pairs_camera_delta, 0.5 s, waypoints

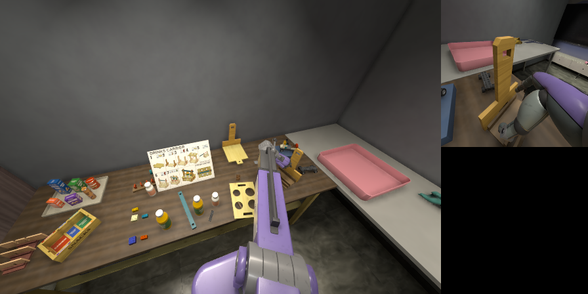R 437 110 1007, 36 39 85, 76 41 -51, 47, tips 15 2 122, 15 92 122, 6 36 87, -8 31 79, -18 32 71. Base. Camera 897, 0 -74 -67

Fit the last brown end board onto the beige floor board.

position x=+38 y=+1 z=-19 rotation rx=+11.2 ry=+16.8 rz=+3.4 grip=+1 thumb thumb_x=+0 thumb_y=-1 thumb_z=+0 index index_x=+1 index_y=+0 index_z=+0 middle middle_x=+0 middle_y=+0 middle_z=+0 ring ring_x=+0 ring_y=+0 ring_z=-1 little little_x=+0 little_y=+0 little_z=+1 | base forward=+0 left=+0 turn_left=+0.0
